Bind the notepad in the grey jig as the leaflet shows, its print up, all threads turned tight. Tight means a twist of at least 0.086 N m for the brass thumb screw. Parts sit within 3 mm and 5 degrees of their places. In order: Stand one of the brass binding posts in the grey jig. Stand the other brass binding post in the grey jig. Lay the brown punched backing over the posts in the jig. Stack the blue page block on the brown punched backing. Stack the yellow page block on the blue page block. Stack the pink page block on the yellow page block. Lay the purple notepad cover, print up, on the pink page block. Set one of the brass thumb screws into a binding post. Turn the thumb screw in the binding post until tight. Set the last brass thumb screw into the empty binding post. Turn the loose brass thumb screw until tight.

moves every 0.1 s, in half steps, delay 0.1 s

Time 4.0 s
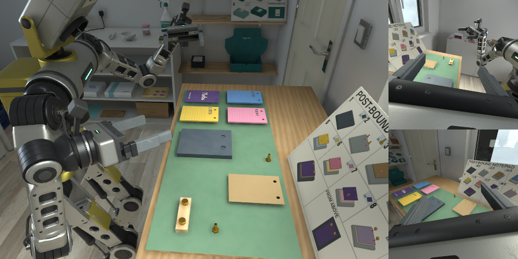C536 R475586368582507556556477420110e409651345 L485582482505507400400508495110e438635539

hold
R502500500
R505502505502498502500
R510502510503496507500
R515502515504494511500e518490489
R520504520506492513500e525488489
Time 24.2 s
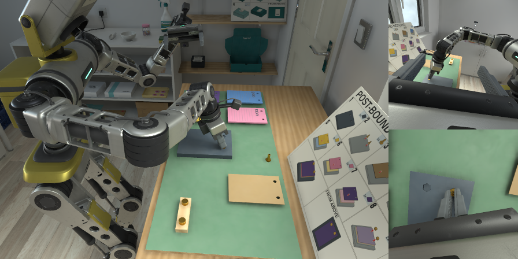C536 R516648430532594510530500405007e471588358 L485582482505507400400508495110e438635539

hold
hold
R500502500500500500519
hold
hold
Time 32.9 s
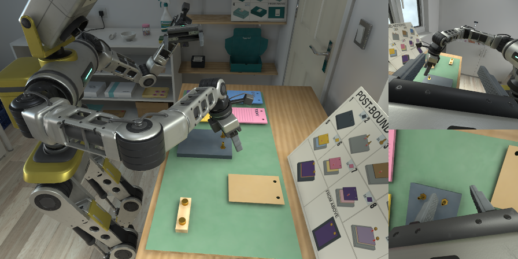C536 R526641422535593512532501405068e468586353 L485582482505507400400508495110e438635539

R533502394500534502513e475500460
R535502397500534502500
R534506401498532502500
R526516418498526502500
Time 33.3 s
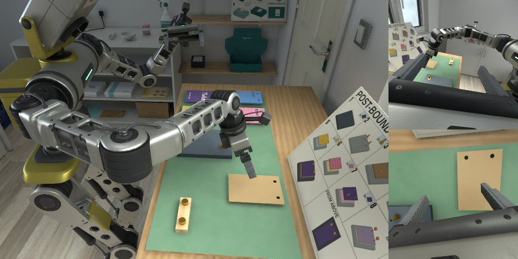C536 R533641399535594503507501400110e464586345 L485582482505507400400508495110e438635539

R517524444500518500500
R510522471500510500500
R504514491
R500506500
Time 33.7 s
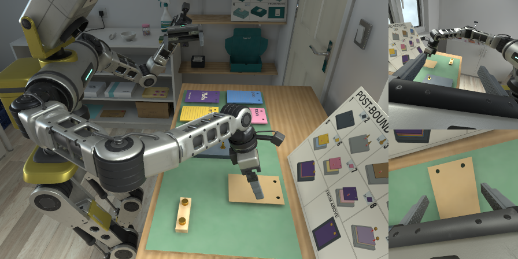C536 R537645386534594498493500400110e462588343 L485582482505507400400508495110e438635539

hold
hold
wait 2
R500504500
R500510500
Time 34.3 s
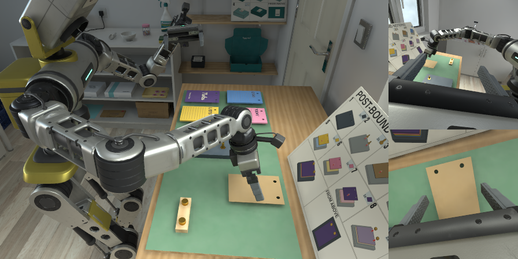C536 R537646386535594498492500400110e462588343 L485582482505507400400508495110e438635539

R500520500
R500528502
R500524502
R500514500
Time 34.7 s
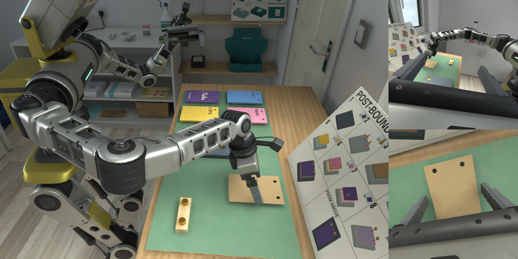C536 R537650386534594498492500400110e462590343 L485582482505507400400508495110e438635539

R500506500
hold
hold
R500500500500500500460
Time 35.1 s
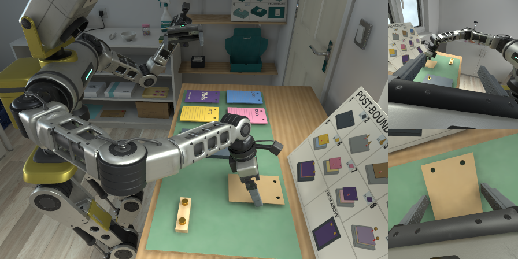C536 R537652386535594497492500400110e462591343 L485582482505507400400508495110e438635539

R500500500500500500460
R500500500500500500460
R500500500500500500490
R500500500500500500490
R500500500500500500490
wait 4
R500492500
R500480502
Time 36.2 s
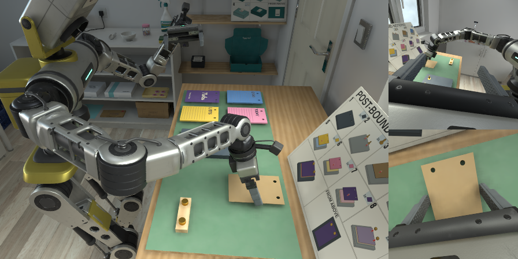C536 R537651386534594497492500400104e462591343 L485582482505507400400508495110e438635539

R496460507
R488446518
R473452542
R459470565
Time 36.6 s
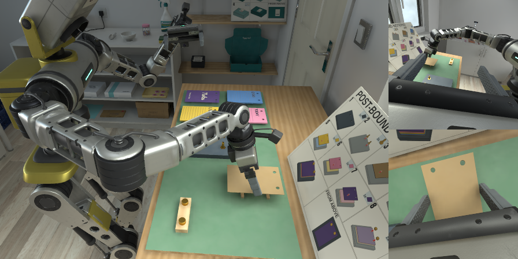C536 R536643389535594498492500400104e462588343 L485582482505507400400508495110e438635539

R449488584e516486523
R443496593e520484532
R441500594500500500500
R439500594
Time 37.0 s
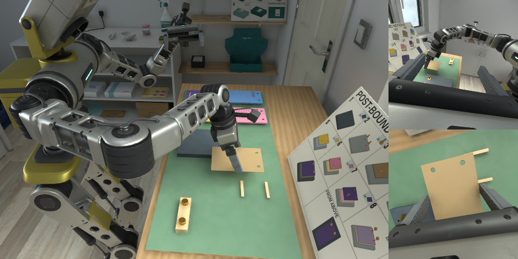C536 R524640407535594497492500400104e465584347 L485582482505507400400508495110e438635539

R441500594
R441500594
R441504590
R447506583
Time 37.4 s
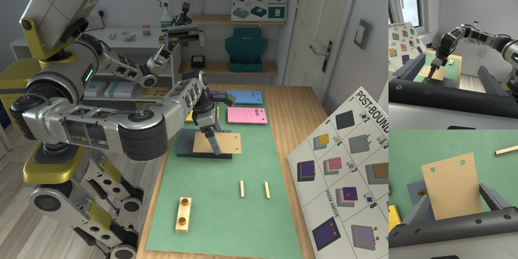C536 R511640427535594497492500400104e470583358 L485582482505507400400508495110e438636539

R461510564
R476514540
R489512516
R497506506
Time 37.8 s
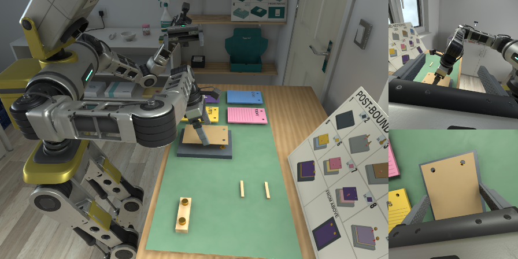C536 R504643439535594497492500400104e474584369 L485582482505507400400508495110e438636539

R500502500
hold
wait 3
R502502500
R502508500
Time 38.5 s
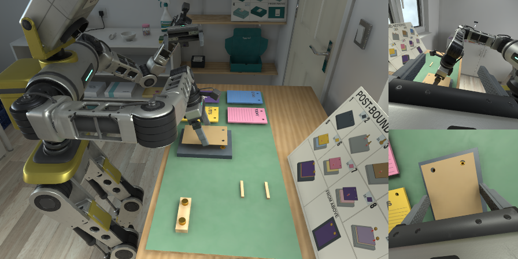C536 R504643439535594497492500400104e474585369 L485582482505507400400508495110e438636539

R500514500
R500518500
R498522500
R498522500
